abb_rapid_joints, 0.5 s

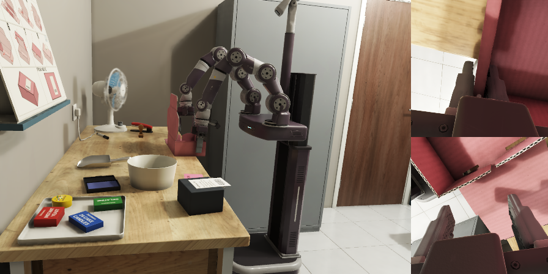R joints -4 33 9 102 13 39 -79, 452 -133 950, -6 14 -99, 95 -30 -10, 70. L joints -12 28 26 103 -24 20 35, 436 139 892, 10 12 -99, 1 -99 -12, 17. Torso joints 720. Base. Camera 756 1656 1281, -22 -95 -20, -97 22 6
T_ROB_R: MoveAbsJ [-3.7,33.0,9.1,102.2,12.7,39.2,-78.8], vmax, fine, tool0;
T_ROB_R: g_MoveTo 70.0;
T_ROB_L: MoveAbsJ [-12.3,27.9,26.1,103.1,-24.1,20.1,35.0], vmax, fine, tool0;
T_ROB_L: g_MoveTo 17.3;
Set_torso [719.9];
Set_base [0.0,0.0,0.0];

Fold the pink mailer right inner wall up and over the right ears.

T_ROB_R: MoveAbsJ [6.1,29.2,10.6,106.6,22.8,40.3,-79.7], vmax, fine, tool0;
T_ROB_L: MoveAbsJ [-13.6,28.2,27.2,102.1,-29.1,22.3,38.3], vmax, fine, tool0;
T_ROB_L: g_MoveTo 0.0;
